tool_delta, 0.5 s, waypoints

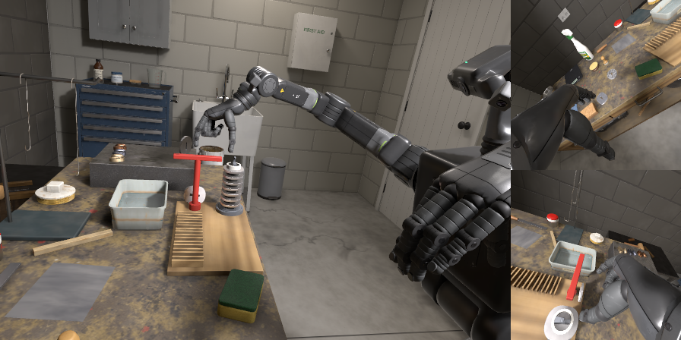R -87 228 856, -4 95 -32, -100 -3 3, 54, tips 15 -1 125, 15 94 125, 7 43 74, -10 41 65, -21 39 60. L 232 173 302, 0 100 0, 99 0 16, 96, tips 15 12 123, 21 -106 124, 4 -106 125, -13 -107 122, -28 -104 102. Base. Camera 411, 4 32 95, 99 -12 0

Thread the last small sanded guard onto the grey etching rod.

R501538556511487470500t500500500i500500500m500500500r500500500l500500500 L500499500500500500500 B500500500
